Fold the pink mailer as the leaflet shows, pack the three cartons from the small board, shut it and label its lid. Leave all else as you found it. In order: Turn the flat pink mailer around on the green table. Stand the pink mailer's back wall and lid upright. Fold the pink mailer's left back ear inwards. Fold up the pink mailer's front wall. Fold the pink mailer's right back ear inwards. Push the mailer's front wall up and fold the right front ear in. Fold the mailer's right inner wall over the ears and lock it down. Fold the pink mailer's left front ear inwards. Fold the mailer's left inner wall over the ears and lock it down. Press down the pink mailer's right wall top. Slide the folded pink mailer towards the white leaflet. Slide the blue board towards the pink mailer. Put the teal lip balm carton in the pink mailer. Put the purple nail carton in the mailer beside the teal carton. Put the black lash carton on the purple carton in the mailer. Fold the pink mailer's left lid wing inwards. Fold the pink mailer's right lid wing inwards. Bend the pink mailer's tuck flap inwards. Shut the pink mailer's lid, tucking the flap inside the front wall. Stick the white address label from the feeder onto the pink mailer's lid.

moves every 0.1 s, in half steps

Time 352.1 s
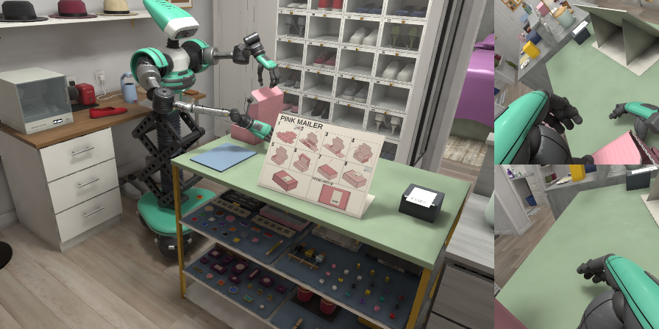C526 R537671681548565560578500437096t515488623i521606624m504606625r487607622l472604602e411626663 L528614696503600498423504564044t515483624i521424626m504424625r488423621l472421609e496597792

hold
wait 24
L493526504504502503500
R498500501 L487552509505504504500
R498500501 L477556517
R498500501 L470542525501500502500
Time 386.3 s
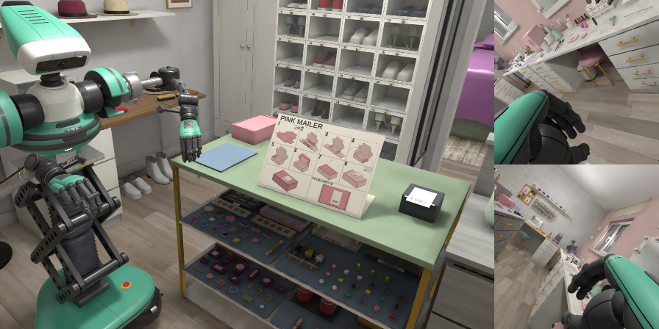C526 R405640456554574460560433456024t515527625i524567625m506566625r490540567l479539559e289662484 L450650559503598483486517597014t515467625i521439625m504439625r488438621l472436609e417604672

B529474500
B524478500
B518482499
B513488500
B507493500
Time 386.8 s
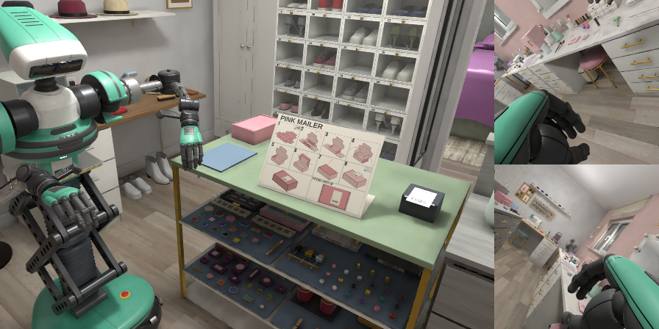C526 R408640442554574460560433456024t515527625i524567625m506566625r490540567l479539559e292662469 L452649545503599483486517597014t515467625i521439625m504439625r488438621l472436609e420604656

hold
hold
hold
hold
hold
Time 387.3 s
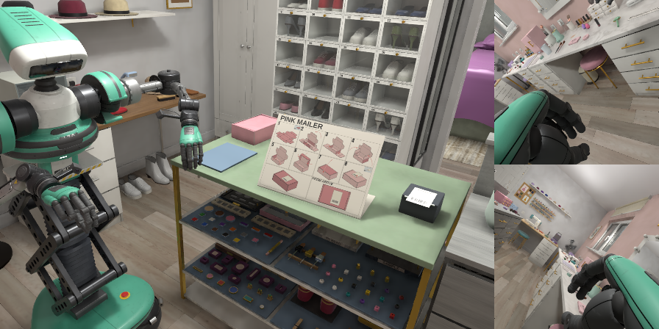C526 R408640443554574460560433456024t515527625i524567625m506566625r490540567l479539559e292662468 L452649545503598483486518597014t515467625i521439625m504439625r488438621l472436609e420604656

hold
hold
hold
hold
B502500500
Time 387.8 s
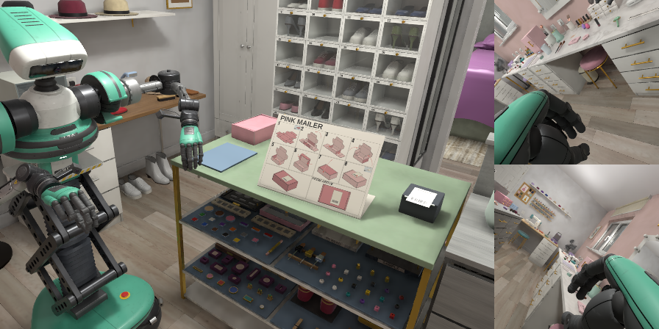C526 R408640443554574460560433456024t515527625i524567625m506566625r490540567l479539559e292662468 L452649545503598483486518597014t515467625i521439625m504439625r488438621l472436609e420604656

B506500500
B509500500
B512500500
B515500500
B518500500
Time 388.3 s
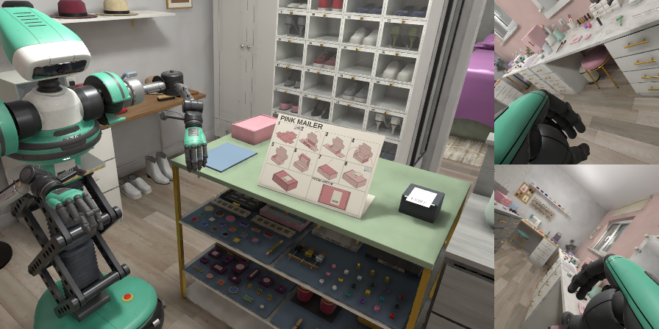C526 R412640439554574460560433456024t515527625i524567625m506566625r490540567l479539559e296662465 L457649542503598483486518597014t515467625i521439625m504439625r488438621l472436609e424604653

B520500500
B523500501
B526501501
B529501500
B532500500
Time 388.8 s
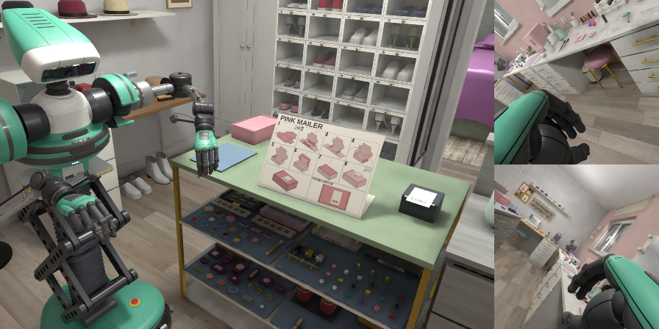C526 R423640432554574460560433456024t515527625i524567625m506566625r490540567l479539559e306662458 L468649534503598483486518597014t515467625i521439625m504439625r488438621l472436609e434604646

B534500500
B536500501
B538501500
B540501501
B542501500
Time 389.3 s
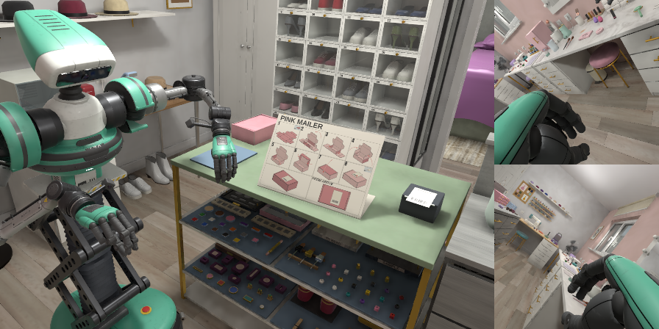C526 R437640421554574460560433456024t515527625i524567625m506566625r490540567l479539559e322662446 L482649524503598483485518597014t515467625i521439625m504439625r488438621l472436609e450604635

B544500501
B545500500
B546500501
B547501500
B549501501
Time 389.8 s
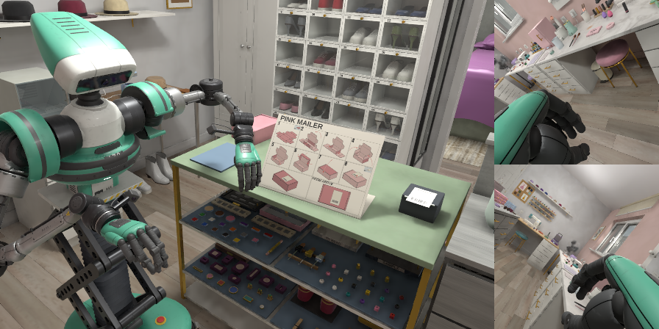C526 R459640406554574460560433456024t515527625i524567625m506566625r490540567l479539559e341662433 L503649509503598483485518597014t515467625i521439625m504439625r488438621l472436609e468604621

B549501500
B550500501
B550500500
B550500501
B550501501
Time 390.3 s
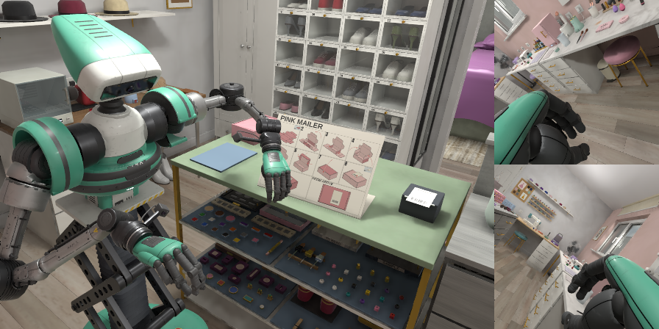C526 R478640393554574460560433456024t515527625i524567625m506566625r490540567l479539559e362662417 L522649495503598483485518597014t515467625i521439625m504439625r488438621l472436609e489604606

B550501501
B549501500
B548501500
B548500501
B547500501
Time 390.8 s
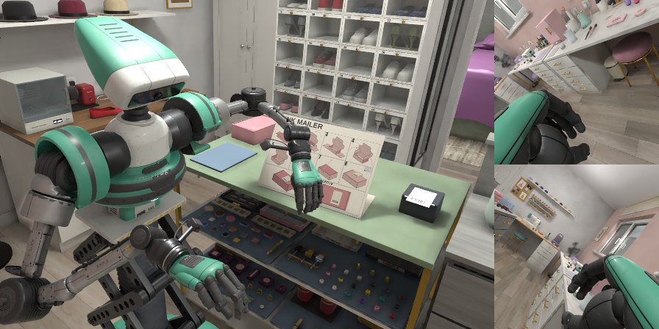C526 R501640377554574460560433456024t515527625i524567625m506566625r490540567l479539559e383662403 L545649480503598483485518597014t515467625i521439625m504439625r488438621l472436609e510604591

B545500500
B543501500
B542501501
B541501501
B539500500
